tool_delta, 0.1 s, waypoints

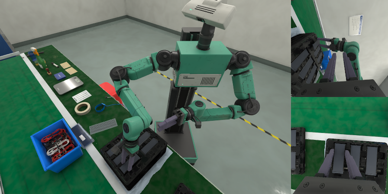R -91 691 250, -17 93 -31, -70 11 71, 37. L 68 552 365, -87 1 -49, -2 -100 0, 22. Camera 832, 0 70 71, 100 0 0

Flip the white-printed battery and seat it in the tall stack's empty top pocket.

R496502508499500499496 L500500500500500500500
